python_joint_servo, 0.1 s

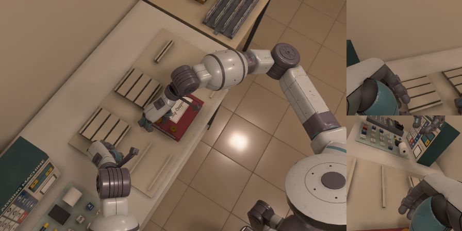R joints 120 35 -75 103 88 -66 -1, 736 35 72, -1 -1 -100, 38 93 -1, 41, tips 24 24 154, 33 86 155, 9 86 154. L joints 119 66 -60 112 83 -75 65, 738 259 208, -2 -46 -89, -99 -14 9, 17, tips 21 -39 153, 30 -76 155, 6 -76 155. Torso joints 281. Base. Camera 413 494 1386, 20 -37 -91, -76 -64 9
right.servo_j([2.091, 0.615, -1.307, 1.790, 1.544, -1.147, -0.026])
right.gripper.move(0.041)
right.move_thumb(0.024, 0.024, 0.154)
right.move_index(0.033, 0.086, 0.155)
right.move_middle(0.009, 0.086, 0.154)
left.servo_j([2.077, 1.151, -1.041, 1.960, 1.446, -1.315, 1.126])
left.gripper.move(0.017)
left.move_thumb(0.021, -0.039, 0.153)
left.move_index(0.030, -0.076, 0.155)
left.move_middle(0.006, -0.076, 0.155)
torso.move(0.281)
base.move(0.000, 0.000, 0.000)

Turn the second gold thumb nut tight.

right.servo_j([2.091, 0.596, -1.308, 1.777, 1.537, -1.144, -0.021])
right.gripper.move(0.028)
right.move_thumb(0.023, 0.038, 0.152)
left.servo_j([2.076, 1.150, -1.041, 1.958, 1.446, -1.314, 1.125])
left.gripper.move(0.016)
